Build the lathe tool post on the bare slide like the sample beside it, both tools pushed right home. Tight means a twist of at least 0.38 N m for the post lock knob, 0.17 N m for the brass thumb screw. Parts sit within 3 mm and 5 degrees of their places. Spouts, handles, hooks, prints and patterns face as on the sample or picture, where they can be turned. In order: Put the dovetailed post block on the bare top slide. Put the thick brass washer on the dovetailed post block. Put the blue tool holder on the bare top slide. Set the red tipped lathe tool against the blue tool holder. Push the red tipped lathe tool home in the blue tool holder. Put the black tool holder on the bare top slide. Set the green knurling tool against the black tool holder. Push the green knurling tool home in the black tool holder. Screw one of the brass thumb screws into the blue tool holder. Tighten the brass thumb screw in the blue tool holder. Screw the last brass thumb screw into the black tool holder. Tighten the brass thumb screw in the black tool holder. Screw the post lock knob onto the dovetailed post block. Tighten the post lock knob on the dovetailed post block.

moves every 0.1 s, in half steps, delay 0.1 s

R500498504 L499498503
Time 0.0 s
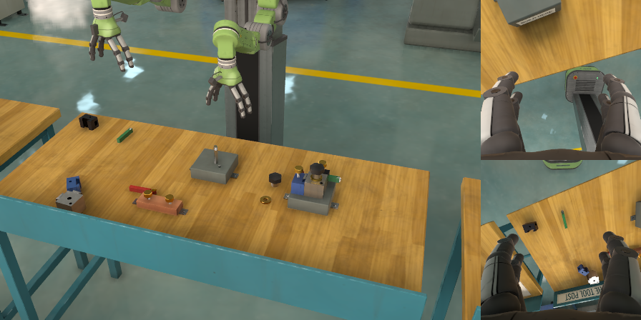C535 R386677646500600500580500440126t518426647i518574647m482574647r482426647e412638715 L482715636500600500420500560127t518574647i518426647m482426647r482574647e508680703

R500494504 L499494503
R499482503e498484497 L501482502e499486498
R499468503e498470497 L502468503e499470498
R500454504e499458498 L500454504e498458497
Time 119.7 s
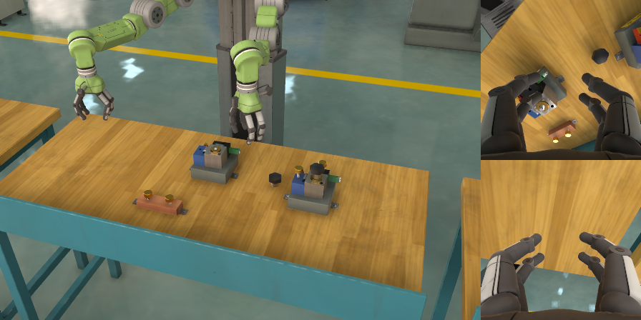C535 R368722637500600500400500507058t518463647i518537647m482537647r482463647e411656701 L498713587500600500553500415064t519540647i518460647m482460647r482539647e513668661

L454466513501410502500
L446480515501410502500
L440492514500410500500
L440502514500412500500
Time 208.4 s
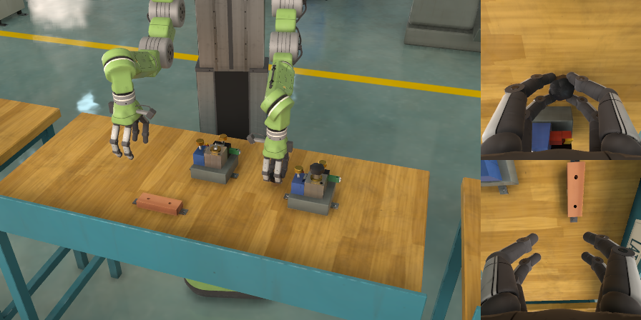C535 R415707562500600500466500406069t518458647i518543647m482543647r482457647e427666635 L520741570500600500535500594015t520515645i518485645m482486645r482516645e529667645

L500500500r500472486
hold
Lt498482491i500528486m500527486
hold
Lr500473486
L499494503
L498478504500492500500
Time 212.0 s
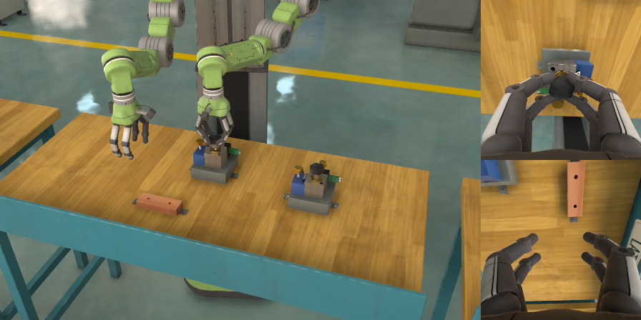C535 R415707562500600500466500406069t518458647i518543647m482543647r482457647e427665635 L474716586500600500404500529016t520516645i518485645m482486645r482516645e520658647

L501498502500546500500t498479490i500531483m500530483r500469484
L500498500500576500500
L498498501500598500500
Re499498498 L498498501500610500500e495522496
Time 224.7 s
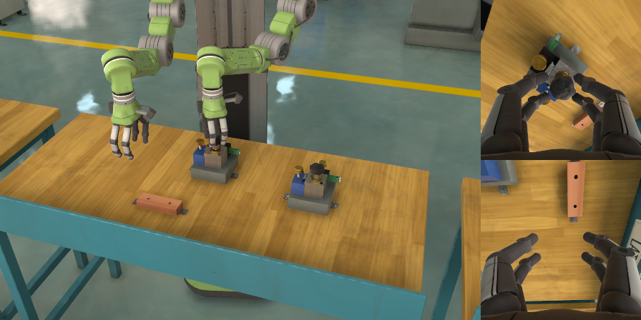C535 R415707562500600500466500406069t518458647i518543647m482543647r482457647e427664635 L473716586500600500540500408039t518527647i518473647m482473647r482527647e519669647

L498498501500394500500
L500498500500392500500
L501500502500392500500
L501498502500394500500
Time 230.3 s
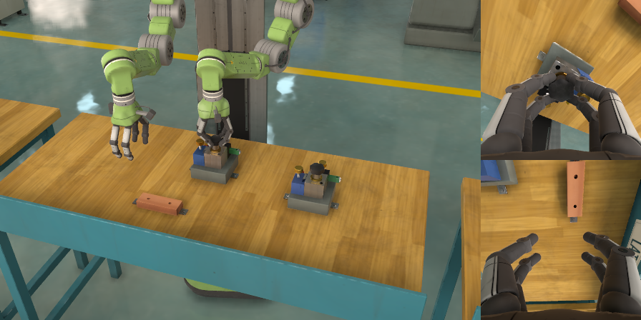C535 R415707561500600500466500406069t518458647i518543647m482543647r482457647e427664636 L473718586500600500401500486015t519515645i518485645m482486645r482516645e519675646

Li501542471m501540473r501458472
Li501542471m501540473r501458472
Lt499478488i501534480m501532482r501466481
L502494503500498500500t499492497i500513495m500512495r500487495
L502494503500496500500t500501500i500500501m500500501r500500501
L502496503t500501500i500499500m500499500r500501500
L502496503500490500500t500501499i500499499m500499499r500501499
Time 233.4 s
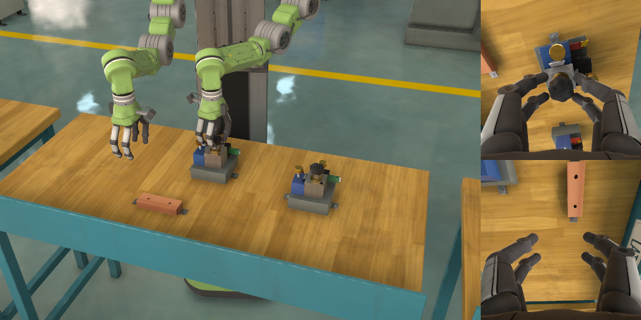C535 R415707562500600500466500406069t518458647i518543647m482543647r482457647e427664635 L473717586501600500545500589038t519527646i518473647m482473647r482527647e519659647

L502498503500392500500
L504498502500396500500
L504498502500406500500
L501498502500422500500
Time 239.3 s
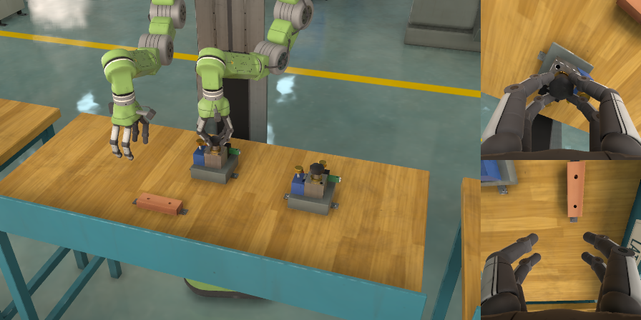C535 R415707562500600500466500406069t518458647i518543647m482543647r482457647e427663636 L473717586500600500402500478022t520519646i518482646m482483646r482518646e518676645

L502498503500398500500t499507500i500491500m500490501r500509500
L502500503500394500500t499508500r500510500
L502500503500392500500i500496500m500495501r500506500
L499500503500392500500t500501501r500502501
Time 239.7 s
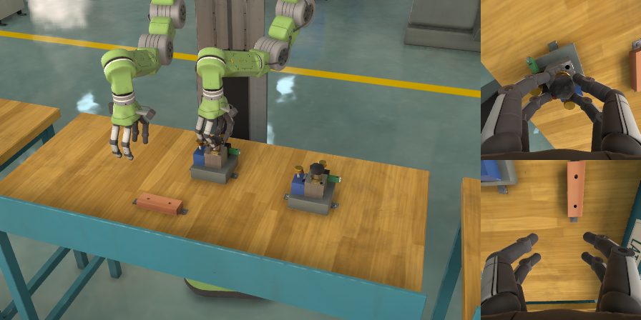C535 R415707562500600500466500406069t518458647i518543647m482543647r482457647e427663635 L473717587500600500439500421037t519527646i518474646m482475646r482526646e519672646

L499498503500392500500t500498501r500499501
L498498501500392500500m500499500
L501500502500392500500
L501498502500392500500
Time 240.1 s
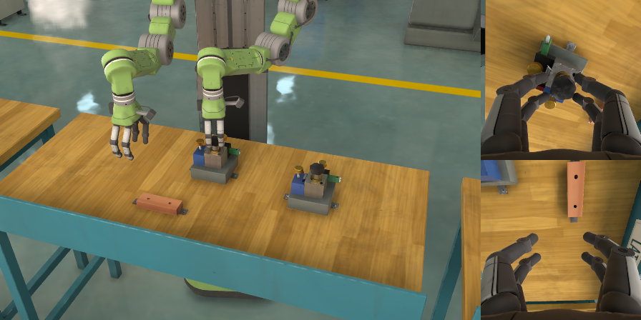C535 R415707562500600500466500406069t518458647i518543647m482543647r482457647e427663635 L473717587500600500514500401039t518527647i518473646m482474646r482527647e519669647

L501498502500392500500e500490500
L498498501500392500500
L500500500500390500500
L501500502500390500500
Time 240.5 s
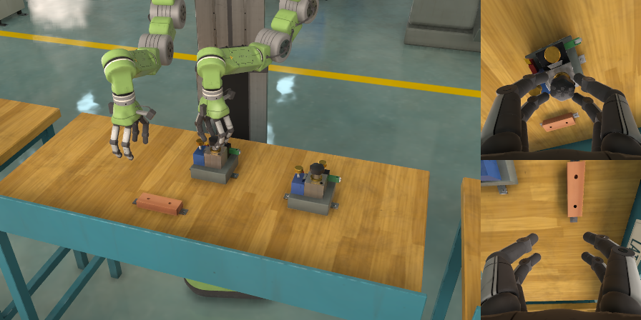C535 R415707562500600500466500406069t518458647i518543647m482543647r482457647e427663635 L473717586500600500580500440038t518527647i518473646m482473646r482527647e520666647

L501498502500392500500
L501498502500394500500
L502498499500392500500
L503500501500392500500
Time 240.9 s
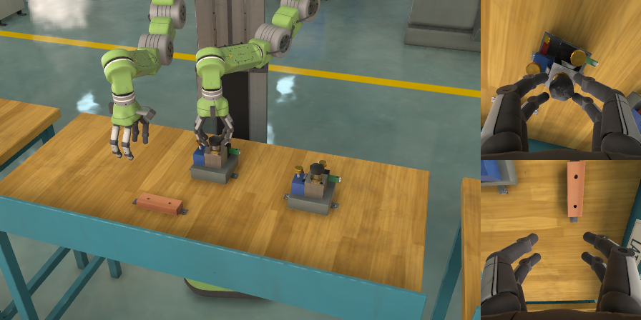C535 R415707562500600500466500406069t518458647i518543647m482543647r482457647e427663635 L473717586500600500599500515038t518527647i518473646m482473646r482527647e520662647

L503500501500392500500e500494500
L501498502500392500500e499502498
L503498501500392500500e499504498
L503498501500392500500e500500500
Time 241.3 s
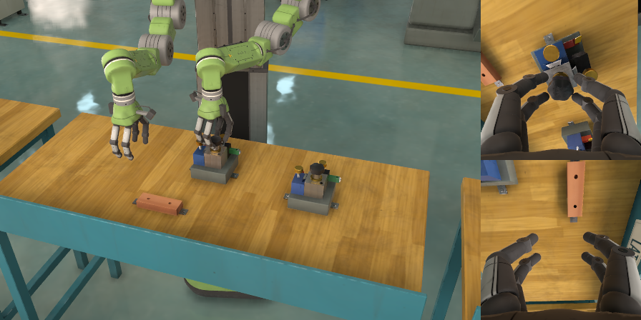C535 R415707562500600500466500406069t518458647i518543647m482543647r482457647e427664635 L473717586501600500558500581038t518527647i518473646m482473646r482527647e520660647

L501500502500392500500e500502500
L501498502500392500500e500500500
L502498503500394500500e500500500
Re499498498 L504498502500404500500e501504502
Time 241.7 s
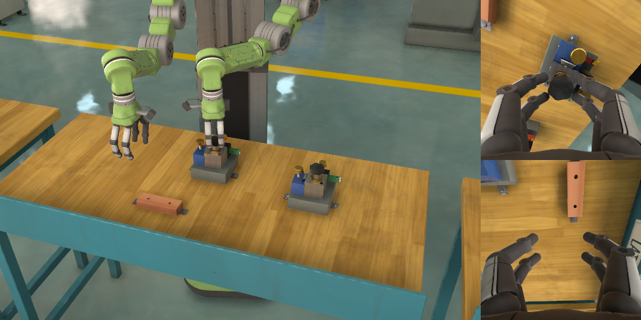C535 R415707562500600500466500406069t518458647i518543647m482543647r482457647e427664635 L473717586501600500484500599038t518527647i518473646m482473646r482527647e520660647

L502500503500422500500
L501498502500454500500
L501498502
hold
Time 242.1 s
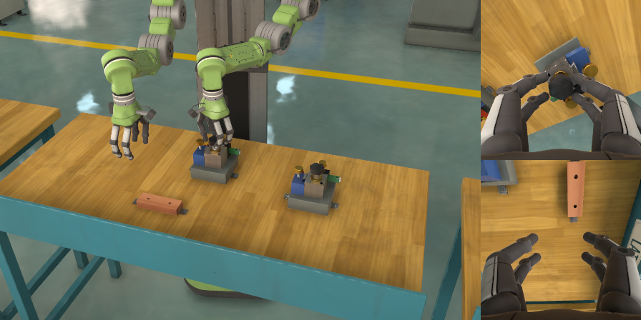C535 R415707562500600500466500406069t518458647i518543647m482543647r482457647e427664635 L473717586500600501436500576038t518527647i518473646m482473646r482527647e520660647

L501500502498500501500
hold
hold
Lt500497500i500502500m500502500r500497500
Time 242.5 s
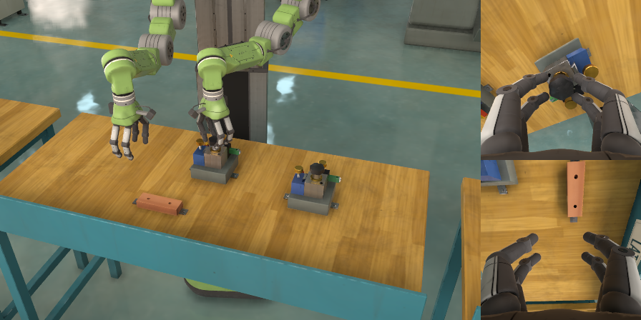C535 R415707562500600500466500406069t518458647i518543647m482543647r482457647e427664635 L473717586500600500433500574038t518527647i518473646m482473646r482527647e520660647

L502498503500502500500t500491500i500507500m500508500r500491500
L501498502500504500500t500488500i500511500m500511500r500488500
L501498502500504500500t500489500i500511500m500512500r500488500
L501500502500504500500t500501499i500509500m500505500r500494499
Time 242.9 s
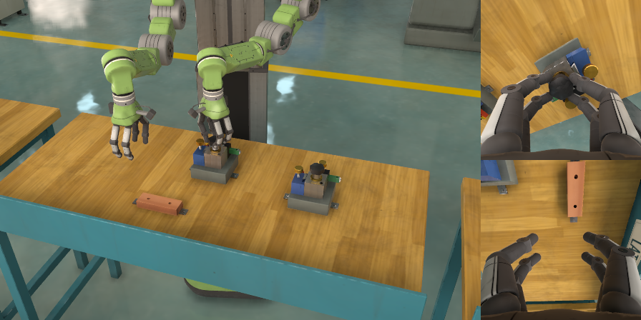C535 R415707562500600500466500406069t518458647i518543647m482543647r482457647e427664635 L473717586500600500434500576023t518519647i518480646m482481647r482518647e520660647

L501500502500508500500t500492497i500508497m500508497r500490496
L501500502500532500500t500479491i500525488m500525488r500473487
L501500502500560500500t500469484i500538477m500538477r500460475
L501498502500584500500t500468481i500542472m500541472r500456470
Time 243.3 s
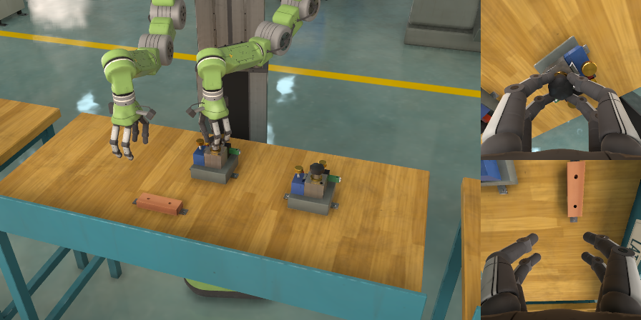C535 R415707562500600500466500406069t518458647i518543647m482543647r482457647e427664635 L473717586500600500448500585017t519516646i518483646m482484646r482516646e520660647

L501498502498600501500t499475486i500536479m500534480r500464478
L500498500498606501500t498477489i500534482m500531483r500466481
L498498501500606500500t498476488i500536480m500533481r500464479
L498498501500606500500t498473485i500539476m500537477r500460475
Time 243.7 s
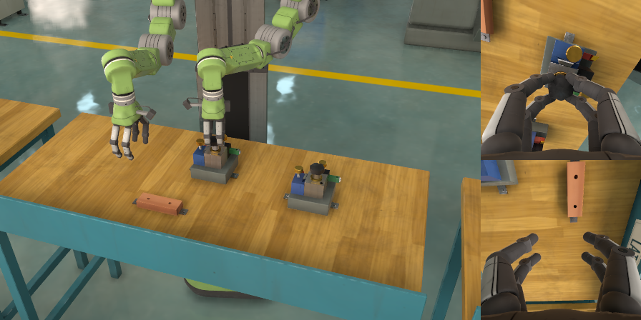C535 R415707562500600500466500406069t518458647i518543647m482543647r482457647e427664635 L473717586500600500507500600015t520514645i518483646m482485645r482515646e520663647

L499498503500608500500t498470482i500543471m500541472r500457470
L498498504498606501500t498469481i500544469m500543470r500455468
L498498504498606501500
L498496504500606500500
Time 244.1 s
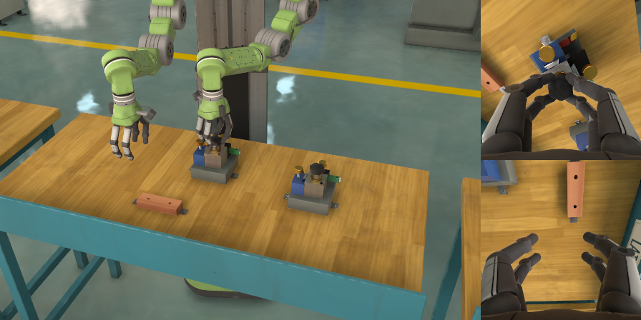C535 R415707561500600500466500406069t518458647i518543647m482543647r482457647e427664635 L473718586500600500575500566015t520514645i518483645m482485645r482515646e519666647

L497496507500608500500
L497496507500606500500
L497496507501606502500
L498496508501608502500
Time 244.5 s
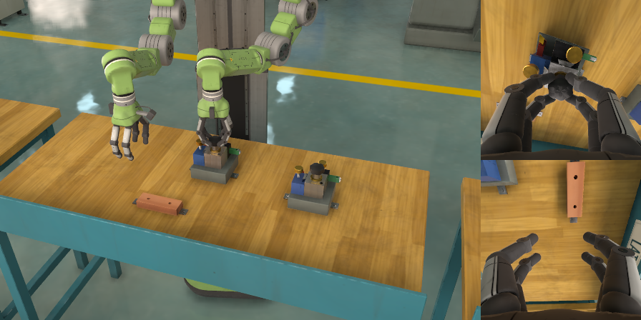C535 R415707561500600500466500406069t518458647i518543647m482543647r482457647e427664635 L473718586500600500599499485015t520514645i518484645m482485645r482515646e519669647

L498496508498606501500
L498496508498606501500
L501496509500606500500
L501496509501608502500
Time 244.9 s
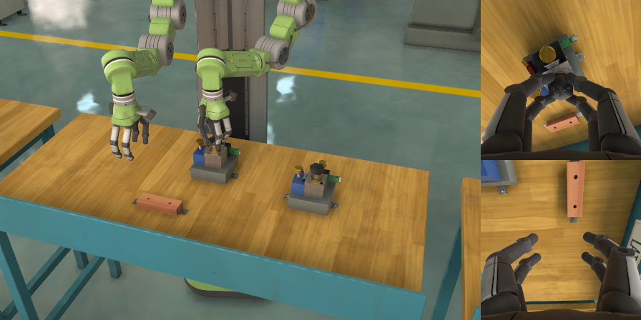C535 R415707561500600500466500406069t518458647i518543647m482543647r482457647e427664636 L473718586500600499560499420015t520514645i518484645m482486645r482515646e519672647

L501496509500608500500
L503496508500608500500i501544470m501542471r501455468
L503496508500604500500
L503496508500594500500
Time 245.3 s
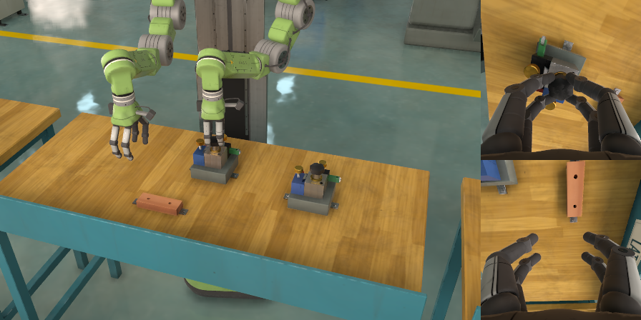C535 R415707561500600500466500406069t518458647i518543647m482543647r482457647e427664636 L473718586500600500487500401015t520514645i518484645m482486645r482515646e519675646

L504496507500576500500
L504496507503546501500
hold
hold
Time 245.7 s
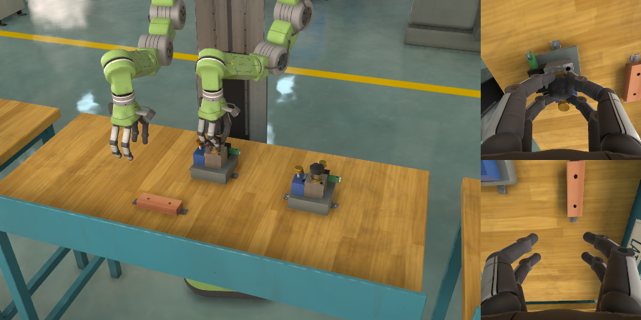C535 R415707561500600500466500406069t518458647i518543647m482543647r482457647e427664636 L473718586500600500445500417015t520514645i518484645m482486645r482515646e518677645

L504496507500500500500i501544469m501541471r501455467
hold
L504496507500504500500t497469482i501544469m501541471r501455468
L504496507500520500500i501544469m501541471r501455468
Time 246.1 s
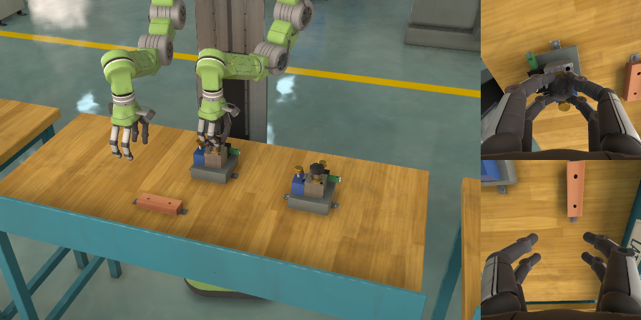C535 R415707561500600500466500406069t518458647i518543647m482543647r482457647e427664636 L473718586500600500445500417015t520514645i518484645m482486645r482515646e518677645

L504496507500536500500i501544469m501541471r501455468
L504496507500546500500i501544469m501541471r501455467
L504496507502546499500i501544469m502541471r501455467
L505496504502530499500i502544469m502539473r502456468
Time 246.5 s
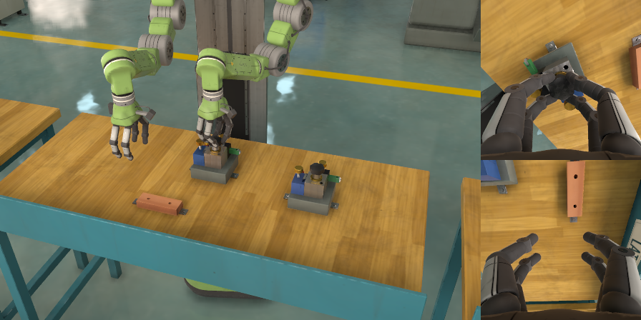C535 R415707561500600500466500406069t518458647i518543647m482543647r482457647e427664636 L473718586500600500428500430015t521514645i518484645m482488645r482514646e518678646

Li502544469m502538473r502456468
Li502545468m502537473r502456468
Li502545468m502537473r502456468
L504496502500506500500i502545468m502537473r502456468
L504496502500518500500i502545468m502537473r502456468
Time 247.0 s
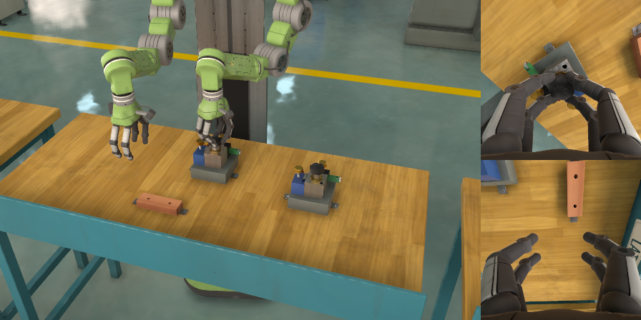C535 R415707561500600500466500406069t518458647i518543647m482543647r482457647e427664635 L473718586500600500420500439015t522514645i518484645m482489645r482514645e518678645

L504496502500530500500i502545468m502537473r502456468
L504496502501524502500t495470482i502545468m503537473r502456468
Li502545468m503537474r502457469
L504496502502506499500i503545468m503537474r503457469
